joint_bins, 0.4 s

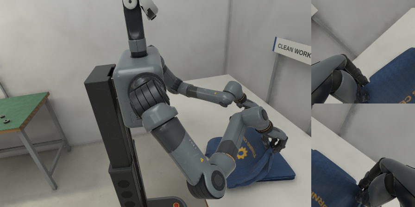R joints 25 34 -47 105 10 -73 58, 580 -101 1011, 2 1 -100, 100 0 2, 2, tips 18 34 124, 24 53 126, 6 52 125, -13 48 121. L joints 23 30 -44 104 8 -73 54, 584 101 1011, 2 0 -100, -100 1 -2, 5, tips 13 -32 124, 24 -53 126, 6 -54 125, -13 -50 122. Torso joints 839. Base. Camera 108 -705 1655, -2 86 -51, 99 -4 -11

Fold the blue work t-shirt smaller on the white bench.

139 116 125 92 135 145 123 0 128 128 128 128 128 128 128 128 128 128 128 128 140 118 126 92 135 145 123 0 128 128 128 128 128 128 128 128 128 128 128 128 128 128 128 128
